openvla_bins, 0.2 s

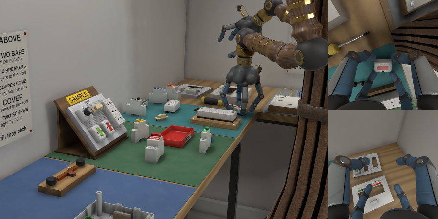R 319 -302 2126, -55 52 65, 82 46 34, 109, tips 0 -64 179, 64 0 179, 0 65 179, -64 0 179. L 314 -8 1833, -3 96 28, 100 3 0, 65, tips 0 42 179, 42 0 179, 0 -42 179, -42 0 179. Camera 526, 3 -96 -28

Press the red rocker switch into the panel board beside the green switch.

128 128 128 128 128 128 143 128 128 128 128 128 128 128 128 128 128 128 128 128 130 129 128 128 128 77 128 128 128 129 128 129 128 127 129 127 128 128
